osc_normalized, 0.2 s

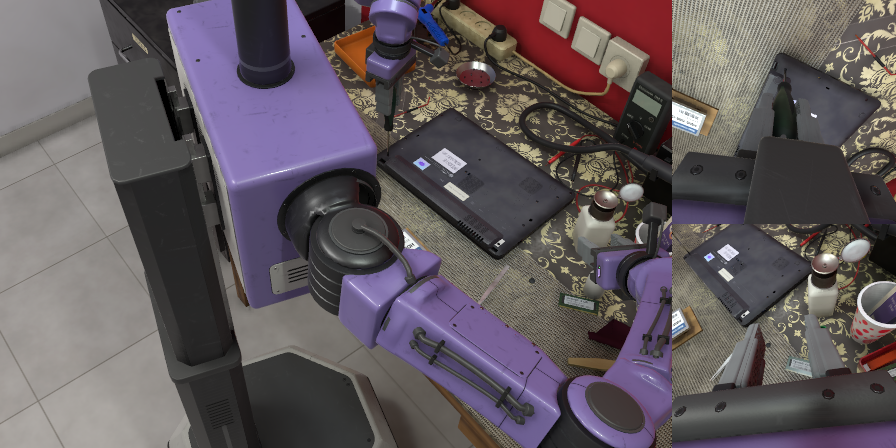R 511 -168 178, 20 79 -58, 97 -24 0, 42. L 338 268 162, -1 0 -100, 81 58 -1, 23. Base. Camera -107 -685 1096, 21 59 -78, 94 -34 -1

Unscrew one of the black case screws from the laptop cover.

[0.000, 0.000, 0.000, 0.000, 0.000, 0.000, 0.11, 0.003, -0.016, 0.000, -0.003, 0.004, 0.712, 0.99, 0.000, 0.000, 0.000]
